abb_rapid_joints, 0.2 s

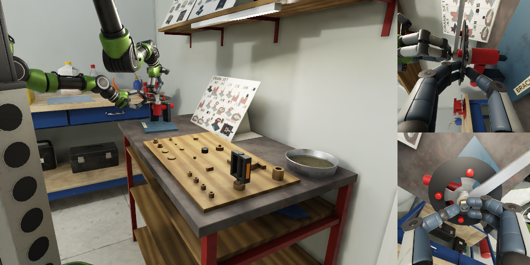R joints -14 24 79 -12 -63 -162, 670 -93 1033, 3 0 -100, -100 4 -3, 10, tips 0 -15 130, 12 13 131, -12 13 131. L joints -20 3 81 18 -41 -25, 623 -44 1005, 80 -59 -9, -7 5 -100, 4, tips 0 9 145, 12 -11 146, -12 -12 146. Torso joints 802. Base. Camera -504 -705 1223, 91 29 -30, 31 -95 1
T_ROB_R: MoveAbsJ [-14.4,23.6,79.3,-12.5,-63.0,-161.5], vmax, fine, tool0;
T_ROB_R: g_MoveTo 10.4;
T_ROB_R: Set_thumb [0.0,-14.8,129.7];
T_ROB_R: Set_index [11.5,12.5,130.7];
T_ROB_R: Set_middle [-11.5,12.8,131.1];
T_ROB_L: MoveAbsJ [-20.3,2.6,81.0,17.6,-40.9,-25.3], vmax, fine, tool0;
T_ROB_L: g_MoveTo 3.6;
T_ROB_L: Set_thumb [0.0,9.3,145.0];
T_ROB_L: Set_index [11.5,-11.2,146.0];
T_ROB_L: Set_middle [-11.5,-11.7,146.0];
Set_torso [802.3];
Set_base [0.0,0.0,0.0];

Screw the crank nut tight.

T_ROB_R: MoveAbsJ [-16.0,24.5,77.5,-21.3,-65.9,-147.7], vmax, fine, tool0;
T_ROB_R: g_MoveTo 6.9;
T_ROB_R: Set_thumb [0.0,-10.8,127.7];
T_ROB_R: Set_index [11.5,12.1,130.6];
T_ROB_R: Set_middle [-11.5,11.5,130.8];
T_ROB_L: MoveAbsJ [-20.2,2.7,80.9,17.6,-40.9,-25.3], vmax, fine, tool0;
T_ROB_L: g_MoveTo 0.0;
T_ROB_L: Set_thumb [0.0,-1.0,140.3];
T_ROB_L: Set_index [11.5,-2.6,143.2];
T_ROB_L: Set_middle [-11.5,-3.9,142.9];
Set_base [-0.1,-0.1,0.0];
